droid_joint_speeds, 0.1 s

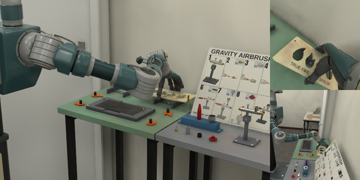R joints 61 44 -63 80 48 -57 33, 690 -215 43, 6 1 -100, 100 7 6, 96, tips 16 -23 117, 21 104 125, 4 99 127, -13 100 122, -28 110 98. Torso joints 705. Base. Camera -880 -1312 683, 74 60 -31, 63 -78 0

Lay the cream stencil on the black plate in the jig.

[0.00, 0.02, 0.01, 0.04, 0.00, -0.03, 0.02, 0.01, 0.000, 0.000, 0.000, 0.000, 0.000, 0.000, 0.000, 0.000, 0.000, 0.000, 0.000, 0.000, 0.000, 0.000, 0.000, 0.000, 0.000, 0.000, 0.00]
